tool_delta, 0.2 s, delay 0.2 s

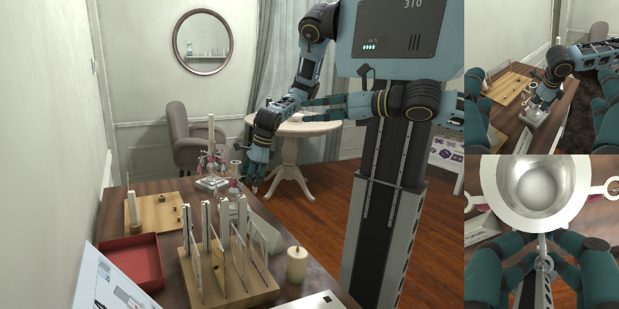R 62 398 878, -25 97 -1, -16 -3 99, 0, tips 19 -6 130, 19 7 130, -19 12 131, -19 -10 131. L 224 121 722, -74 17 65, 66 0 75, 112, tips 19 66 131, 19 -66 131, -19 -66 131, -19 66 131. Base. Camera 1306, 0 32 95, 100 0 0

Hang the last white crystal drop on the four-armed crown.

R499501504500500500528t500484501i500516501m500512500r500487500 L500500500t500500500i500500500m500501500r500500500 B500500500
